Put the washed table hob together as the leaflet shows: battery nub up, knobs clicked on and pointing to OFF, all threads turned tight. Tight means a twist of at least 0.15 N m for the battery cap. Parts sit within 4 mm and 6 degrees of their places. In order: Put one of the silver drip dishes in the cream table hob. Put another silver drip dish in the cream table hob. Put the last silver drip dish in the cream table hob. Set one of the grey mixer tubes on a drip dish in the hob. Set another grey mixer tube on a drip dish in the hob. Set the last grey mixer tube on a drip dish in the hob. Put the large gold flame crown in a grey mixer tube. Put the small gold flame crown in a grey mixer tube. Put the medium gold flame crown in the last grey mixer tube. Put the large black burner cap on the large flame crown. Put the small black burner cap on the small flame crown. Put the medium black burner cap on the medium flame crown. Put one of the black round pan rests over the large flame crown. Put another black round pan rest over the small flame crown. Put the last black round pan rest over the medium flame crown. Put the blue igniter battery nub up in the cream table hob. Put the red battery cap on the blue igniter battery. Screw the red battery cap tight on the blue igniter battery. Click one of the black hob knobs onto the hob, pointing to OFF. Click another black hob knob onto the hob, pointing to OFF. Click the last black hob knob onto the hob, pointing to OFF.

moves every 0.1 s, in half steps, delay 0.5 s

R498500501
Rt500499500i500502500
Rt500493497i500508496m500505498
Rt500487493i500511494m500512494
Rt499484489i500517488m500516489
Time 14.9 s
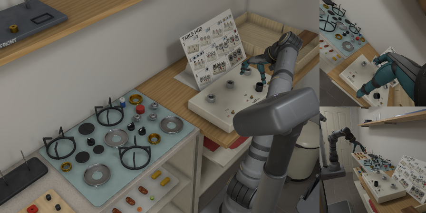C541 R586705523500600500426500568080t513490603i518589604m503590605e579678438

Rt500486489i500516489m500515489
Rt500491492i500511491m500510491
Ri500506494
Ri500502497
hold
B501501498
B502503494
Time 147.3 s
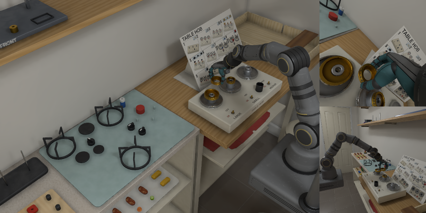C541 R563750582499600500434500575050t513506605i518569605m503569605e611670499

R597498585502528499500
R594498582502528499500
R585498574502526499500
R569498561500520500500
R548498541500514500500
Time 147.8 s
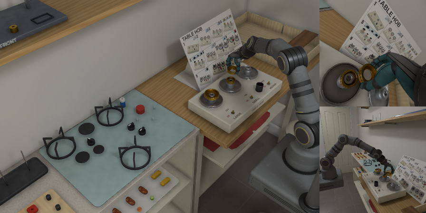C541 R588750604500600499455500589050t513506605i518569605m503569605e614677510

R524498521
hold
hold
hold
hold
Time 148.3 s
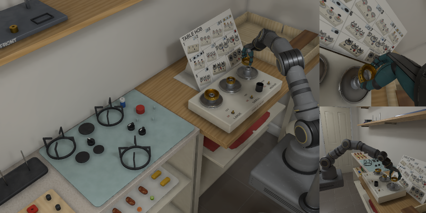C541 R605749619500600500471500596050t513506605i518569605m503569605e617686519

hold
R497500499
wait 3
R491506478
R484512459e482466469
R482518455502500499500
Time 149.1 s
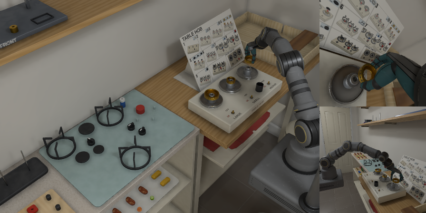C541 R608749622500600500474500597050t513506605i518569605m503569605e618688520

R489522470
R496522488
R501518502
R504514507
R503510510
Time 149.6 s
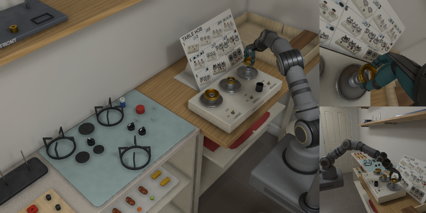C541 R606751618500600500474500597050t513506605i518569605m503569605e616685518

R503508510
R502508508
R502506504
R500504500i498490499m501492499
hold
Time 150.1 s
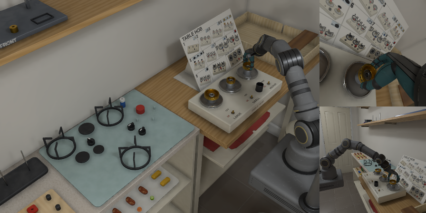C541 R606755616501600501474500597050t513506605i518569605m503569605e615684517

R500500500
hold
hold
R500506500
R500510500t500518498i500490499
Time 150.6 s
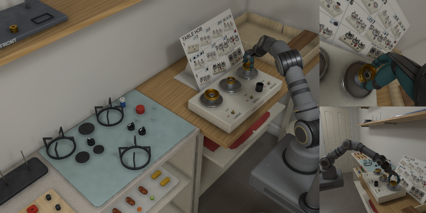C541 R606757617500600500474500597050t513506605i517569605m503568606e615685518

R499510498
hold
hold
hold
hold
Rt500509500i500495500m500496499
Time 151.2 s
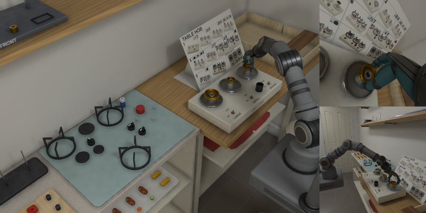C541 R606758617500600501474500597050t513506605i517569605m504568606e615686518

R500500500t501500500i500499500m500499500
Rt500499500i500501500m500501500
R500494500t500499500i500502500m500502500
R495474498t500499500i500502500m500503500
R484456495t500498500i500503500m500503500
R450458481500496500500t500493500i500509500m500510500
R415474465500494500500t500488499i500514500m500514500
R391490454500494500500t500487498i500512499m500516499
R383498452500494500500t500493499i500508499
R382500450501494502500i500504499
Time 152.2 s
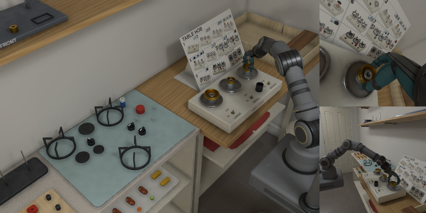C541 R606756617501600500474500597055t513503604i517571606m503571606e615684517

R383500452501492502500m500501500
R384498454
R391500454500494500500
R408500461500494500500
R428500469
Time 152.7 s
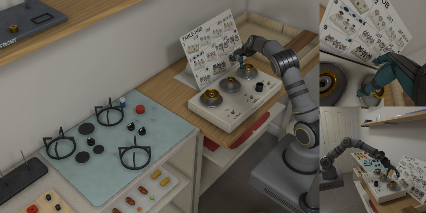C541 R586752608500600501470499596080t513489603i517587605m503589605e606681510

R458500483
R480500492
hold
hold
hold
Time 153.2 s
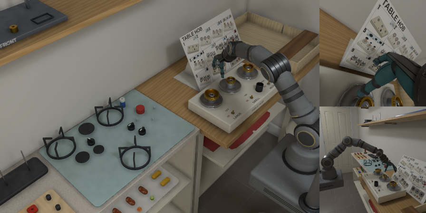C541 R562752599500600502466498594080t513489603i517588605m503590605e597681503

B500501500
B502505500
R500498500 B505512500
B508519500
B510526501
B513532501
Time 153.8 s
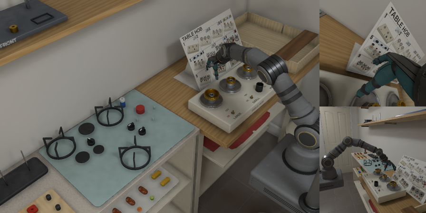C541 R558752597500600502465498594080t513489603i517588605m503590605e595682502

B515538501
B517544500
B519549501
B521554501
B522558501
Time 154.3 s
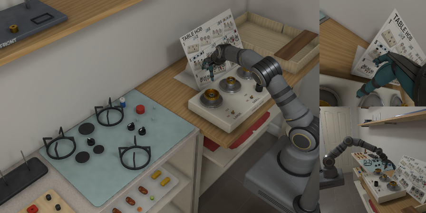C541 R549752593499600501465498594080t513489603i517588605m503590605e584682498

B524561501
B525563501
B526566501
B526568501
B527569501
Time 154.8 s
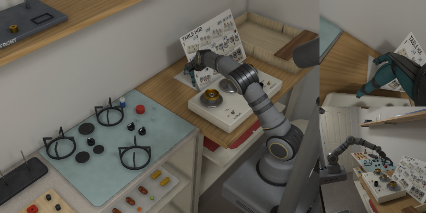C541 R524752581499600501465498594080t513489603i517588605m503590605e558682486

B527569501
B527568502
B526567502
B526566501
B525564501
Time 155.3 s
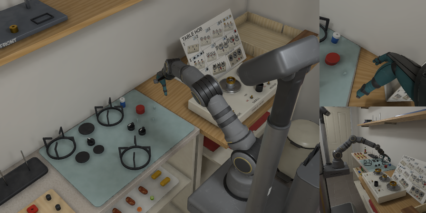C541 R493752567500600501465498594080t513489603i517588605m503590605e531682473

B523560501
B522556501
B520552501
B519548501
B517543501
